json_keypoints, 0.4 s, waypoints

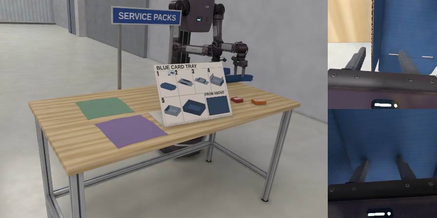R 348 -8 15, 0 0 -100, 100 -10 0, 60. L 480 138 62, 0 10 -100, -100 9 1, 70. Base. Camera 1780 -1538 533, -75 55 -37, 57 82 7
{"right": {"points": [348.1, -8.3, 134.7, 308.4, -4.1, 14.7, 387.9, -11.8, 14.7]}, "left": {"points": [480.5, 126.6, 181.4, 435.4, 142.7, 62.5, 524.9, 134.3, 61.5]}, "base": [0.0, 0.0, 0.000]}

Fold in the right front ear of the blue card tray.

{"right": {"points": [347.8, -9.2, 121.4, 307.7, -5.4, 1.5, 387.6, -13.2, 1.4]}, "left": {"points": [496.3, 140.0, 212.4, 475.6, 154.6, 93.3, 515.9, 150.8, 92.7]}, "base": [0.1, 0.1, 0.000]}
